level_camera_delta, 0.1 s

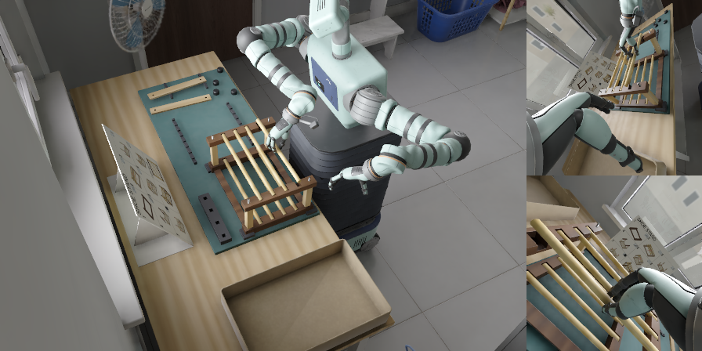R 69 1289 1211, 0 100 0, -89 0 -45, 9, tips 12 30 105, 18 52 107, 4 52 108. L 277 1208 969, 0 100 0, 97 0 -26, 81, tips 13 10 103, 18 -89 104, 3 -90 105. Base. Camera 1489, 1 76 64, 100 -1 0

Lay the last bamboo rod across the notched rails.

R500500499499500500491t501510497i500495499m500495498 L500500500 B500500500
